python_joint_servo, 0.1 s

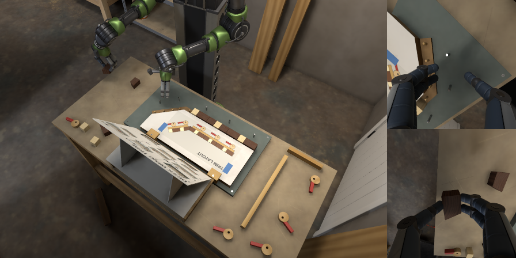R joints 10 -24 113 -39 -81 -99, 306 -330 102, 0 1 -100, -4 100 1, 28, tips 0 -22 144, 12 23 146, -12 23 146. L joints -34 -13 104 29 -100 61, 313 17 89, 21 -2 -98, -87 -45 -18, 49, tips 0 33 146, 12 -32 146, -12 -33 147. Torso joints 823. Base. Camera 1016 521 1094, -47 -24 -85, -44 90 -1
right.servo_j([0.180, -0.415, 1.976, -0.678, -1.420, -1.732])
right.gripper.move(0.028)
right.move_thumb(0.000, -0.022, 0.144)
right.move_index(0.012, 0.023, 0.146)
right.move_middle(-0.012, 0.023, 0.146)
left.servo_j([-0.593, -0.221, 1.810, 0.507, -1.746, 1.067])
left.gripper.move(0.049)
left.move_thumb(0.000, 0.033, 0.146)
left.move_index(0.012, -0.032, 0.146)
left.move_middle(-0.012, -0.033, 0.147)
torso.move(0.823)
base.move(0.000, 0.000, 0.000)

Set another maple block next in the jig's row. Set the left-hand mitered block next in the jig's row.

right.servo_j([0.320, -0.198, 1.807, -0.695, -1.734, -1.430])
right.gripper.move(0.013)
right.move_thumb(0.000, 0.004, 0.132)
right.move_index(0.012, 0.000, 0.137)
right.move_middle(-0.012, 0.000, 0.137)
left.servo_j([-0.806, -0.111, 1.692, 0.627, -1.457, 1.563])
left.move_thumb(0.000, 0.034, 0.146)
left.move_index(0.012, -0.032, 0.147)
left.move_middle(-0.012, -0.032, 0.147)
